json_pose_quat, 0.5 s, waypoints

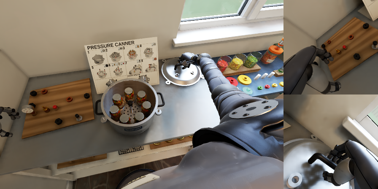R 593 -639 66, 24 -6 -97, 94 -24 25, 34, tips 15 22 124, 21 71 125, 4 71 125, -13 72 122, -28 74 109. L 546 303 222, 0 0 -100, -96 28 0, 58, tips 15 -10 125, 24 -83 125, 6 -83 126, -10 -40 66, -21 -39 59. Base. Head -30 55. Camera 113 -36 726, 50 -29 -82, -50 -87 0
{"right": {"position": [0.593, -0.639, 0.066], "rotation": [0.097, 0.783, 0.610, 0.078], "gripper": 0.034, "thumb": [0.015, 0.022, 0.124], "index": [0.021, 0.071, 0.125], "middle": [0.004, 0.071, 0.125], "ring": [-0.013, 0.072, 0.122], "little": [-0.028, 0.074, 0.109]}, "left": {"position": [0.546, 0.303, 0.222], "rotation": [0.001, -0.602, 0.799, 0.000], "gripper": 0.058, "thumb": [0.015, -0.010, 0.125], "index": [0.024, -0.083, 0.125], "middle": [0.006, -0.083, 0.126], "ring": [-0.010, -0.040, 0.066], "little": [-0.021, -0.039, 0.059]}, "base": [0.000, 0.000, 0.000], "head": [-0.521, 0.959]}

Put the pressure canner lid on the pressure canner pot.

{"right": {"position": [0.592, -0.639, 0.066], "rotation": [0.097, 0.783, 0.610, 0.077], "gripper": 0.023, "thumb": [0.015, 0.028, 0.124], "index": [0.021, 0.065, 0.125], "middle": [0.004, 0.064, 0.125], "ring": [-0.013, 0.064, 0.122], "little": [-0.028, 0.067, 0.109]}, "left": {"rotation": [0.001, -0.603, 0.798, 0.000], "gripper": 0.059, "thumb": [0.015, -0.009, 0.125], "index": [0.024, -0.084, 0.125]}, "head": [-0.518, 0.959]}
